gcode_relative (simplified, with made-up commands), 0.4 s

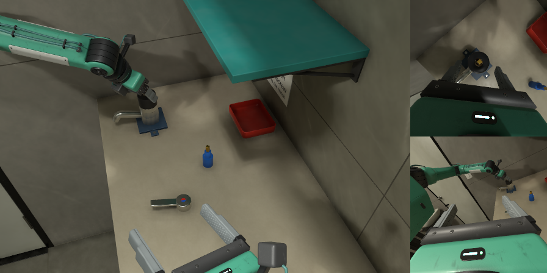R 428 -65 331, -5 100 -7, 94 2 -33, 110. L 610 480 129, 46 20 -87, 39 -92 0, 80. Base. Camera 330 -305 773, 37 59 -72, 84 -55 -1

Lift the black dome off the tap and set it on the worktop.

T2 G91 G1 X13.7 Y6.5 Z-25.1
